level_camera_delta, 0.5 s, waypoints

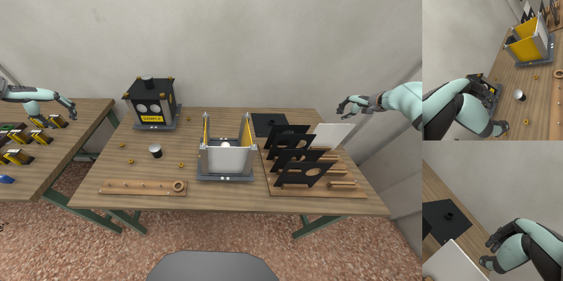R 532 386 495, -1 98 17, -4 -17 98, 16, tips 13 25 104, 18 53 105, 3 54 105. L -412 271 324, 0 100 0, -60 0 -80, 34, tips 13 -16 104, 18 -63 106, 3 -62 105. Base. Head 2 42. Camera 1394, 0 74 67, 100 0 0

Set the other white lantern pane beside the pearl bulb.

R523534503500507499499t500500500i500500500m500500500 L500500500500500500501t500500500i500500500m500500500 B500500500 E501500
